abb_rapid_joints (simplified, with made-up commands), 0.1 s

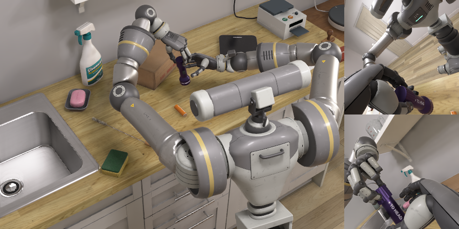R joints 122 40 -117 100 52 26 119, 624 35 214, -35 93 -14, 91 37 17, 58, tips 13 4 105, 18 74 105, 3 76 105, -10 76 102, -24 78 91. L joints 112 24 -64 64 129 -106 -82, 619 63 258, 0 -21 -98, 72 68 -15, 25, tips 12 -21 104, 20 -57 105, 5 -60 105, -8 -36 47, -18 -35 42. Torso joints 196. Camera -750 573 1335, 70 -24 -67, -34 -94 -1
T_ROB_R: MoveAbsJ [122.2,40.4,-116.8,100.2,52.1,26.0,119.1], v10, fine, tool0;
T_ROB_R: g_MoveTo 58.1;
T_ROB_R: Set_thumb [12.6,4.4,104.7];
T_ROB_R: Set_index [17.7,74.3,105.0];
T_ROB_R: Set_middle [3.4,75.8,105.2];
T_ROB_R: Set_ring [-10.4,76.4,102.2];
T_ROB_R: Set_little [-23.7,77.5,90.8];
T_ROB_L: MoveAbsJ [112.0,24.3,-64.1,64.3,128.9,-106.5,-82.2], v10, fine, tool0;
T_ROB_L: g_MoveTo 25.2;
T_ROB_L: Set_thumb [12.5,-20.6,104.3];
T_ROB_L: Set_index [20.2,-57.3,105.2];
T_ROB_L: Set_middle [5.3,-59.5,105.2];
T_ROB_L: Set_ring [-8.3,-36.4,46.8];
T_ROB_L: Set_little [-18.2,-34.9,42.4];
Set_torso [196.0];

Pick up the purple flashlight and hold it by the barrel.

T_ROB_R: MoveAbsJ [116.7,38.6,-109.5,103.0,56.7,18.8,112.1], v300, fine, tool0;
T_ROB_R: g_MoveTo 60.5;
T_ROB_R: Set_thumb [12.6,2.7,104.4];
T_ROB_R: Set_index [17.7,75.6,105.0];
T_ROB_R: Set_middle [3.4,75.6,105.2];
T_ROB_R: Set_ring [-10.4,76.9,102.2];
T_ROB_R: Set_little [-23.7,77.8,91.3];
T_ROB_L: g_MoveTo 10.4;
T_ROB_L: Set_thumb [13.6,-40.6,98.2];
T_ROB_L: Set_index [18.7,-48.0,102.3];
T_ROB_L: Set_middle [5.0,-47.9,101.2];
T_ROB_L: Set_ring [-8.4,-36.6,46.7];
T_ROB_L: Set_little [-17.7,-34.1,43.0];
